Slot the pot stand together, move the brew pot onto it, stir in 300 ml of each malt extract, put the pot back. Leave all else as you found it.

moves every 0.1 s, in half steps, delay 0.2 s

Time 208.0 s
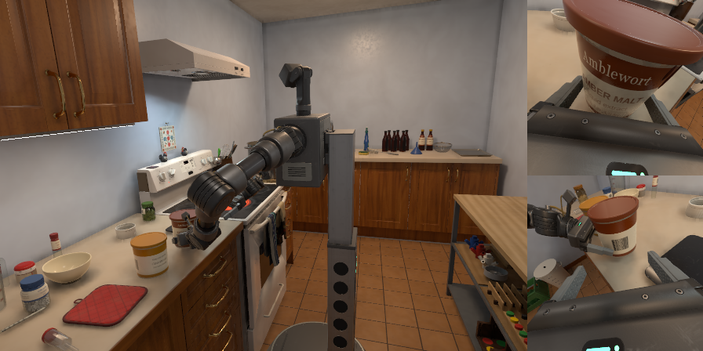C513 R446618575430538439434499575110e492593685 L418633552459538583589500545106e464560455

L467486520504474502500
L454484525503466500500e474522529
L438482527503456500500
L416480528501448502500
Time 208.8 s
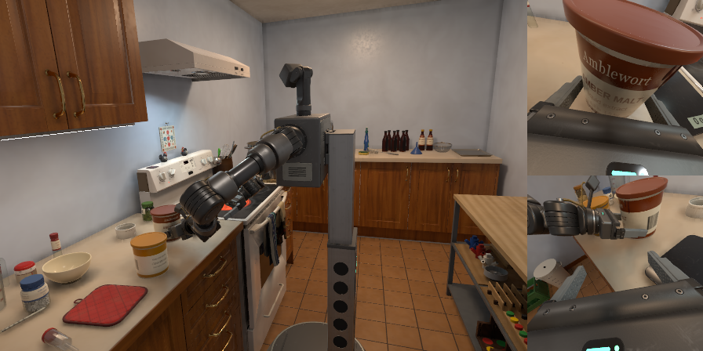C513 R446618575430538439434499575110e492593685 L398630560426538555560500580106e454569467

L353484488501442502500
L362488479501446504500
L371488475501450504500
L386494471500458503500
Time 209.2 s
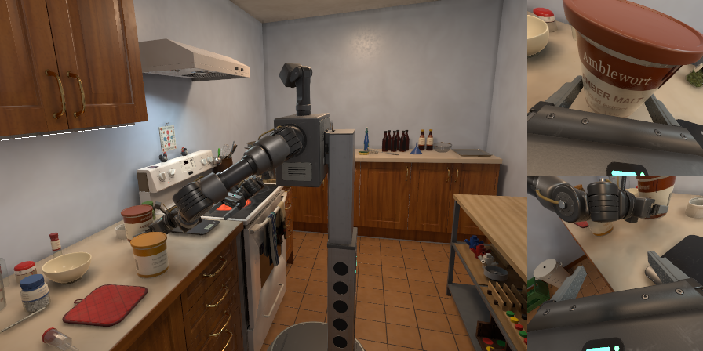C513 R446618575430538439434499575110e492593685 L365628559409538516517499599106e444574485

L397498470500464503500
L414508469500472503500
L432516473500480503500
L454526479500488503500
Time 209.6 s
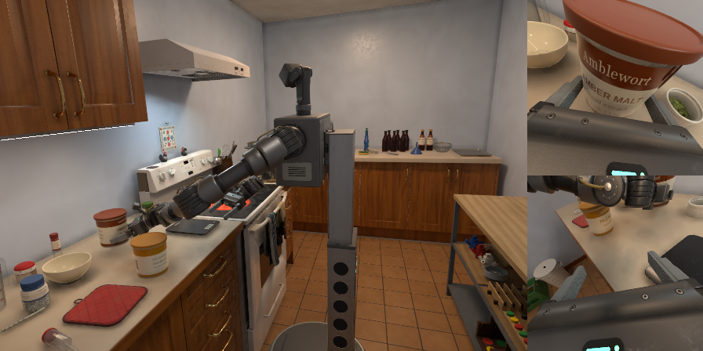C513 R446618575430538439434499575110e492593685 L341629554408538489488499599106e439579503

L479532488498494504500
L496532495
L504524499
L503512498
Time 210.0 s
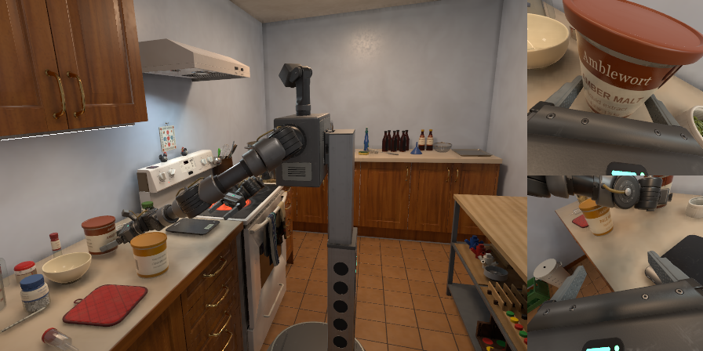C513 R446619575431538439434499575110e492593685 L332637551409538483481499598106e438583515

hold
L502498499498500501510
hold
hold
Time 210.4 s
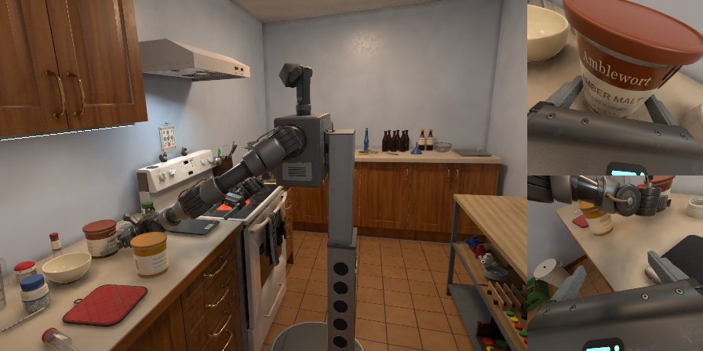C513 R446618575430538439434499575110e492593685 L333640551409538482481499598106e439585519

hold
L507504500
L514508502
L521508504
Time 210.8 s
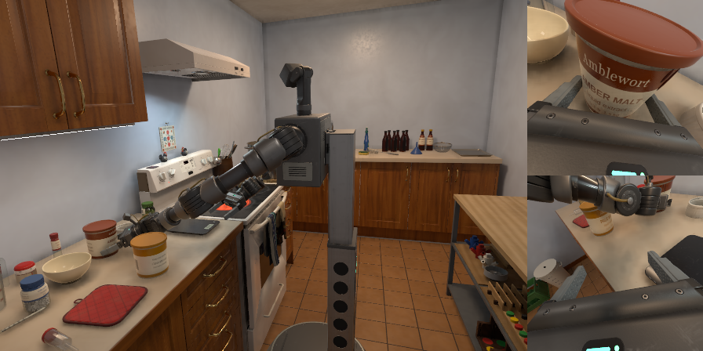C513 R446618575430538439434499575110e492593685 L333639551409537482481499598110e438585519

L529504506
L537486510
L547460510
L550436510
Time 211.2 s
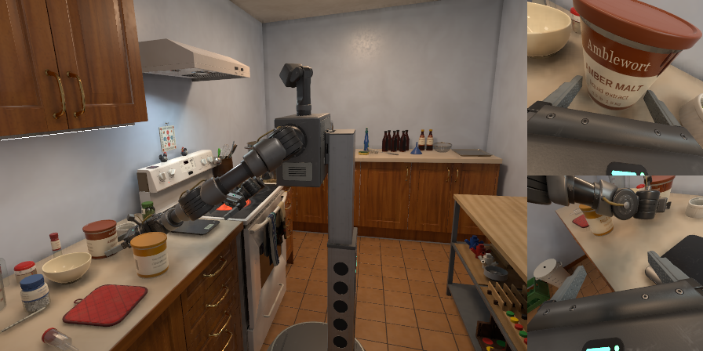C513 R446618575430538439434499575110e492593685 L338640552409537482481500598110e439585516

L550420510
L543416510
L533422508
L522436506
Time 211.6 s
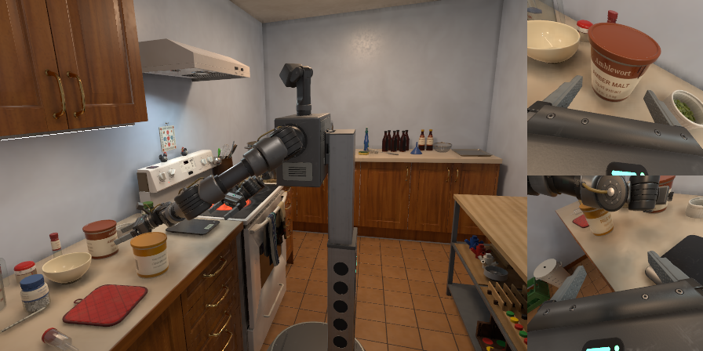C513 R446618575430538439434499575110e492593685 L348627554409537482481499598110e439580505

L514452505
L510474503
L504488499
hold
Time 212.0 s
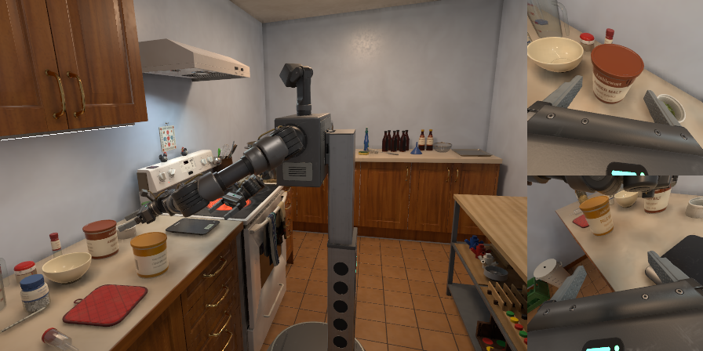C513 R446618575430538439434499575110e492593685 L352616555409537482481500598110e438576499

hold
hold
hold
hold
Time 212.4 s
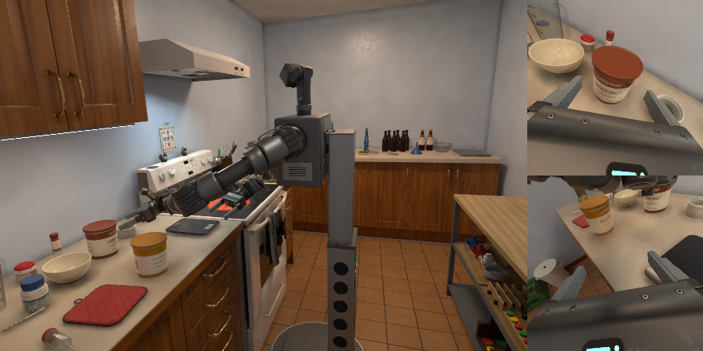C513 R446618575430538439434499575110e492593685 L352615554409537482481500598110e438575498

L500500503
hold
hold
hold
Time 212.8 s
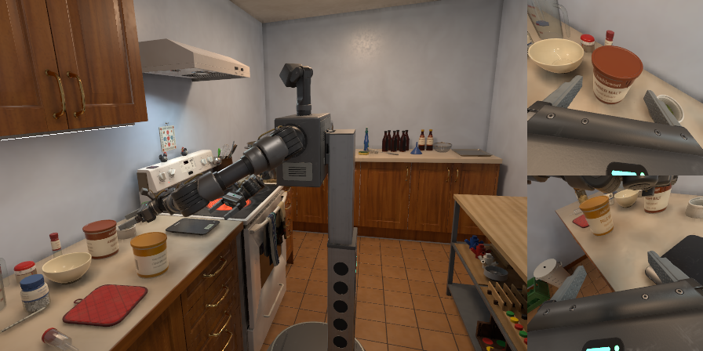C513 R446618575430538439434499575110e492593685 L352615555409537482481500598110e438575498

R492492509502502503500 L508492507498502501500
R481484522506504505500 L514482515498504501500
R466470538510508510500 L523466528497506502500
R453458550514510512500 L532456536496510501500
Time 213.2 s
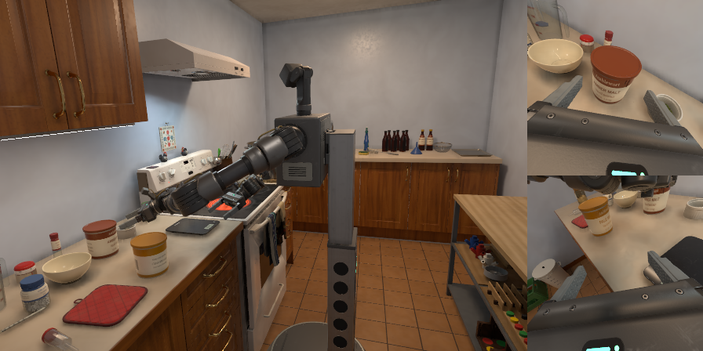C513 R446618575430538439434499575110e492592685 L353615555409537483481500598110e438575499

R439440569519514516500 L539450538494510502500
R430424583523518520500 L540450533494510505500
R430412590525520524500 L531462524495508504500
R433402593525522524500 L522474516497506502500
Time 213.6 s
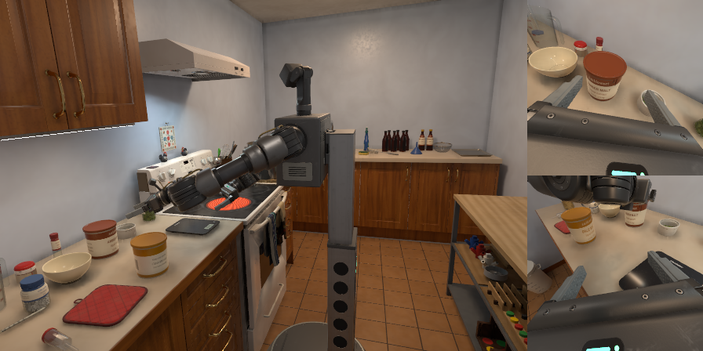C513 R435607588421537450442483579110e489585690 L360605563407535488488503599110e437571498

R440392593525524524500 L513488508
R449388591524524525500
R457382590522524523500
R465380589521524524500
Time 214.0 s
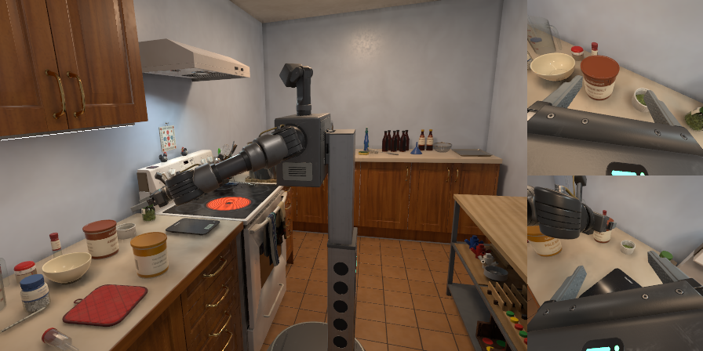C513 R422587607409530470459460582110e486570699 L364600565406533490491505600110e435566497

R473378588519526526500
R483382580518524524500
R491396564514520519500
R497418552511516514500
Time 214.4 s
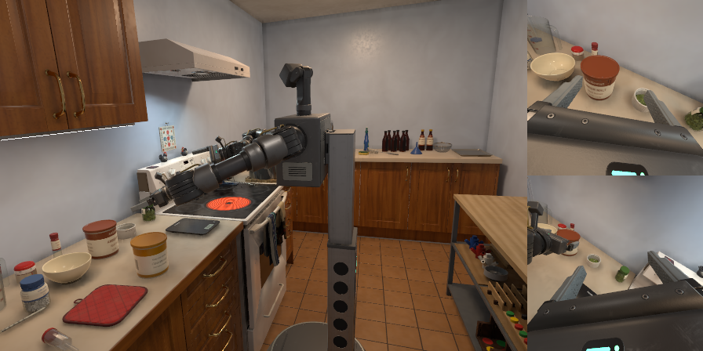C513 R416566623403518487479444580110e485552706 L364601565406533490491505599110e435566497

R497438540508514511500
R498458527506510508500
R498478511
hold
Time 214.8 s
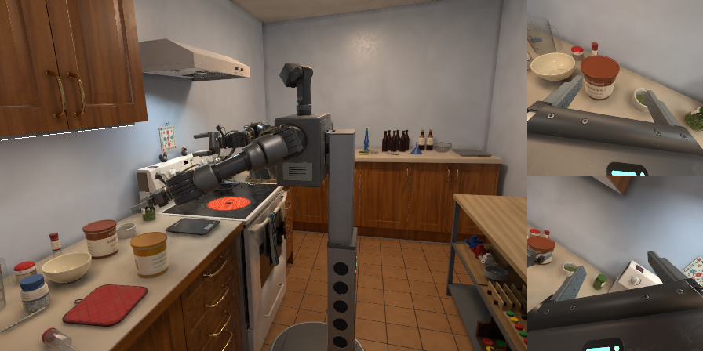C513 R415547635400507501496436576110e487542710 L364600565406533490491505599110e435566497

R500500500
hold
R501500502
hold
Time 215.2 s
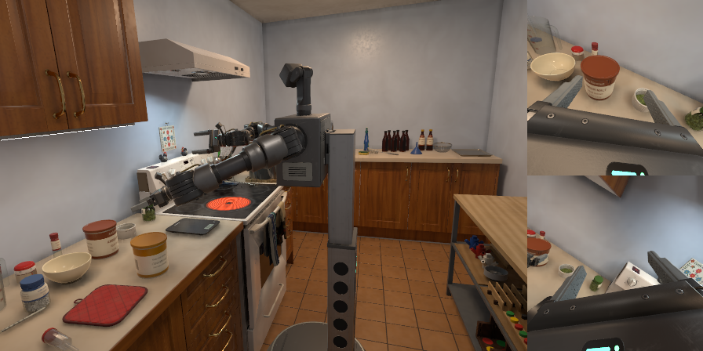C513 R415545636400506502498435576110e487541710 L364601565406533490491505599110e435566497

hold
L499498498
hold
hold
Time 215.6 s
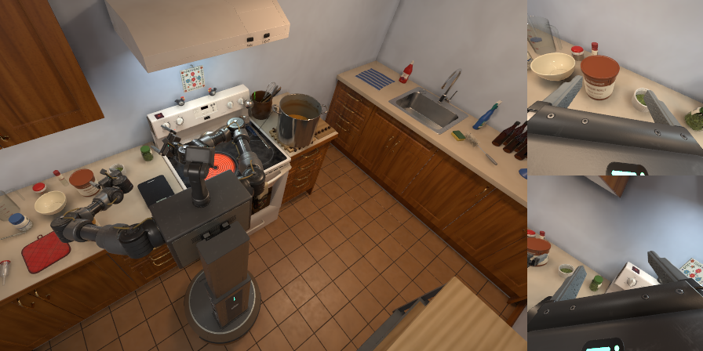C551 R380746508421506561543435563110e482741526 L297801481418533547551505586110e315766384

hold
B500500501
B500500506
B500500513
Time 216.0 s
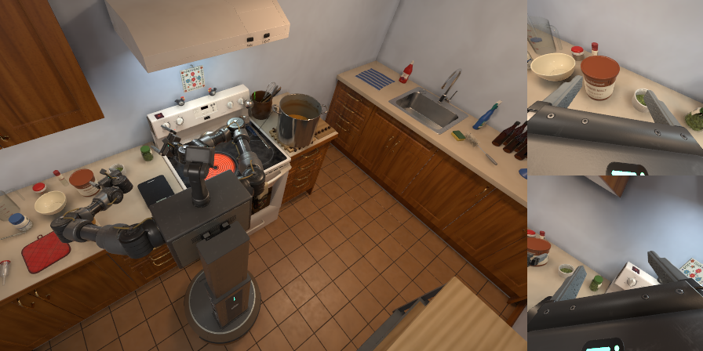C551 R380746508421506561543435563110e482741526 L297801481418533547551505586110e315766384

L501500498 B500500521
R497500497 L499500496 B500500528
B500500534
B500500540
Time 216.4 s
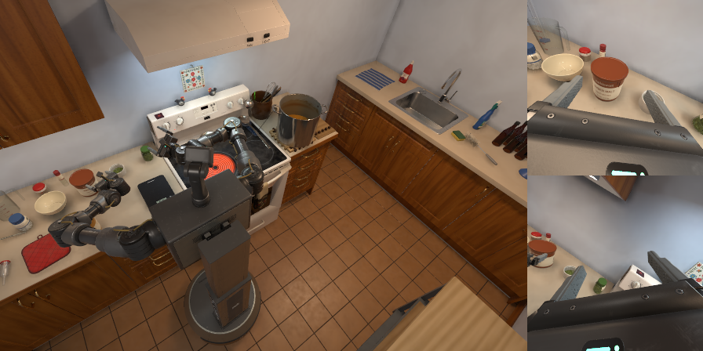C551 R374746504418506557540435565110e477741526 L293801473416533543548505588110e315766379

L499500498 B500500546
B500500553
R499498498 B500500558
B500500562
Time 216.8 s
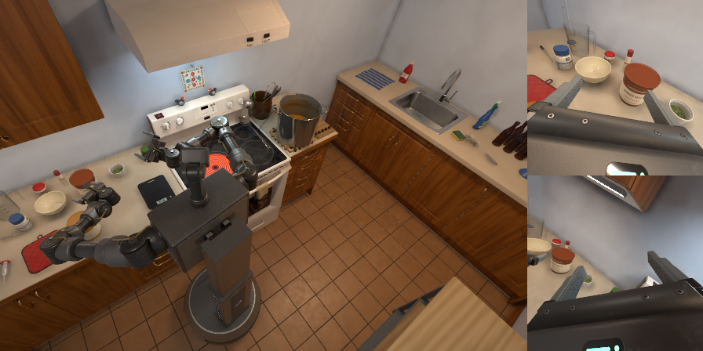C551 R359746492411506546531435569110e460741527 L283801450411533532536505593110e316766361

R499500498 B500500567
L501500498 B500500571
B500500575
L501498498 B500500578
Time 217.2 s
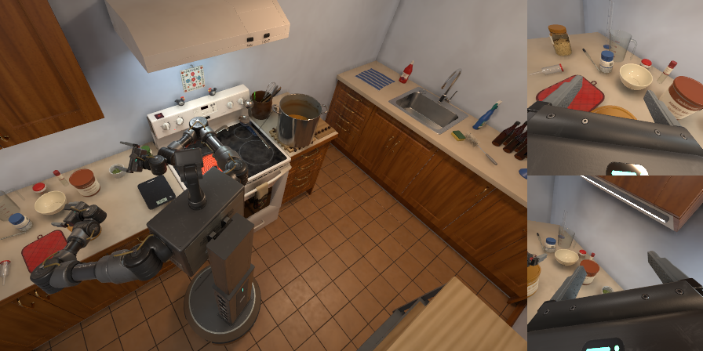C551 R340746470404506528518435574110e433742523 L273801414407533515518505598110e322766334

L501498498 B500500581
B500500583
B500500584
R502498499499498502500 B500500585
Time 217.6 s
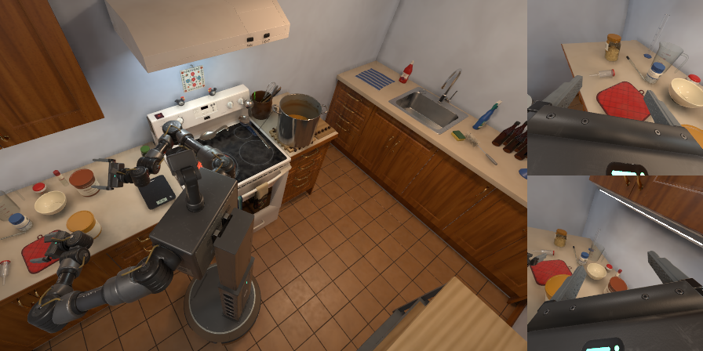C551 R323746438400506505500435576110e402741512 L271801368406533493494505600110e337766302

B500500586
R502498499 B500500585
B500500584
B500500584
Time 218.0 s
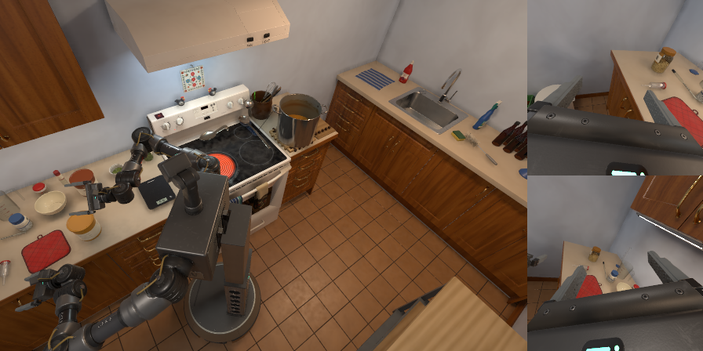C551 R314746400402505479481435573110e371738492 L281801319411533469469505595110e362766273

B500500581
B500500578
B500500575
B500500571
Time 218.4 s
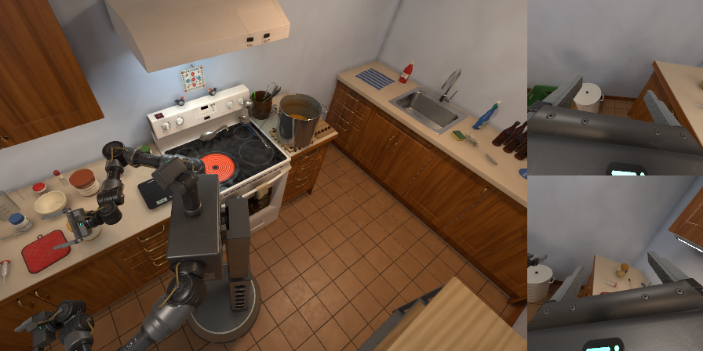C551 R314746362411506456463435566110e347738465 L302801276421533448447505584110e392766251

B500500568
B500500564
R499500502 B500500558
B500500553
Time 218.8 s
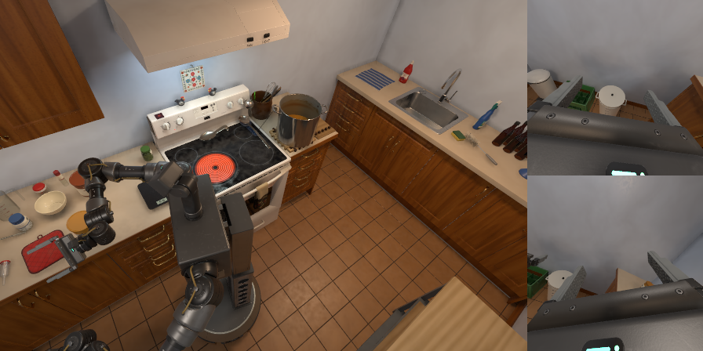C551 R322746331422505438450435557110e332738438 L328801244434533433430505571110e422766238

R499498504 B500500546
L499498504 B500500541
B500500534
R499500502500502500500 L497500503 B500500528
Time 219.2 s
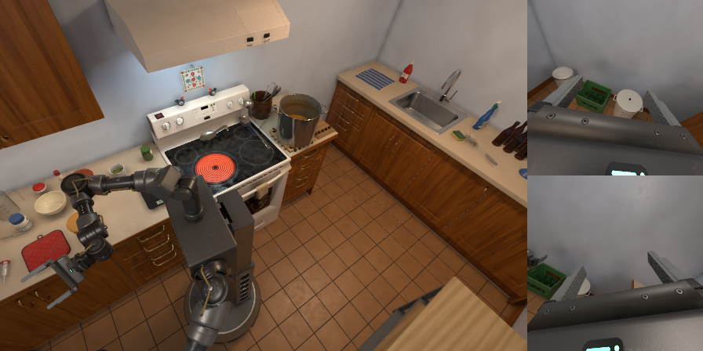C551 R331746310432505427442435549110e324738416 L351801225445533424420505560110e446766233

L498500501 B500500522
R499500502 B500500514
R499500504 L498500501 B500500507
B498500502
